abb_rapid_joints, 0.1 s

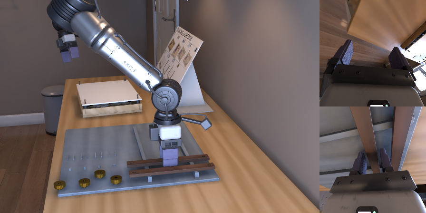R joints 19 60 -54 52 84 -48 -17, 343 -650 34, 0 -1 -100, 0 -100 1, 35. L joints 15 85 -107 122 -32 -21 147, 59 387 114, 15 -31 -94, 42 -84 34, 94. Torso joints 640. Base. Camera 167 -1682 521, 14 94 -31, 99 -16 -3
T_ROB_R: MoveAbsJ [18.6,60.4,-54.4,51.7,84.4,-47.8,-17.2], vmax, fine, tool0;
T_ROB_R: g_MoveTo 35.1;
T_ROB_L: MoveAbsJ [15.2,85.4,-107.3,121.5,-32.3,-21.0,146.6], vmax, fine, tool0;
T_ROB_L: g_MoveTo 94.0;
Set_torso [639.8];
Set_base [0.0,0.0,0.0];

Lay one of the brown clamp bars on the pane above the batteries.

T_ROB_R: MoveAbsJ [18.6,60.4,-54.4,51.8,84.4,-47.8,-17.1], vmax, fine, tool0;
T_ROB_R: g_MoveTo 0.0;
